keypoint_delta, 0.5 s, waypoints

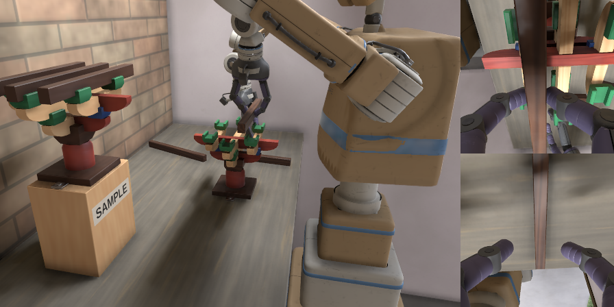R 80 383 1145, 25 96 -9, 35 0 94, 45, tips 0 -31 146, 0 31 146. L 56 247 919, 5 97 25, -97 -1 23, 12, tips 0 14 145, 0 -14 146. Base. Camera 487, 0 37 93, 100 -1 0

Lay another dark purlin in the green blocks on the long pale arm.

R500543502504501506495501499t500500500i500500500 L513519502515499497492499502t500475486i500538476 B500500500
